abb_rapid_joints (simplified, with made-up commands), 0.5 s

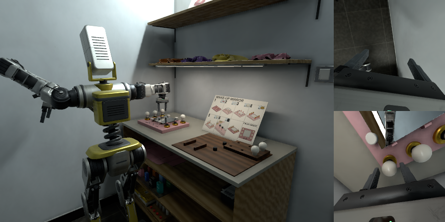R joints 85 73 -92 47 -86 84 166, 402 -648 92, 0 0 -100, 22 98 0, 56. L joints 139 44 -144 122 -84 75 -48, 393 286 169, 12 32 -94, 94 -34 0, 110. Torso joints 384. Base. Camera -1069 354 493, 79 -57 -22, -58 -81 -1
T_ROB_R: MoveAbsJ [85.5,73.2,-92.5,46.7,-86.4,84.3,165.9], v10, fine, tool0;
T_ROB_R: g_MoveTo 56.2;
T_ROB_L: MoveAbsJ [138.7,44.3,-143.6,122.0,-84.1,74.6,-47.9], v10, fine, tool0;
T_ROB_L: g_MoveTo 110.0;
Set_torso [384.2];
Set_base [0.0,0.0,0.0];

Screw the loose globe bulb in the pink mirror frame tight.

T_ROB_R: MoveAbsJ [91.4,77.1,-89.7,57.7,-90.7,91.5,144.7], v150, fine, tool0;
T_ROB_R: g_MoveTo 56.7;
